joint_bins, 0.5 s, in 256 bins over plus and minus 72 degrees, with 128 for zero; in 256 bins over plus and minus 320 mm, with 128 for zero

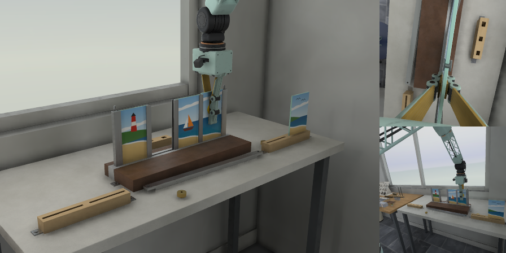R joints 10 53 89 0 38 -100, 886 -156 118, -1 0 -100, 100 0 -1, 5. Torso joints 219. Base. Camera -198 885 567, 72 -62 -31, -65 -76 1

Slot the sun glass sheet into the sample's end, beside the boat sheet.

128 128 128 128 128 128 57 128 128 128 128
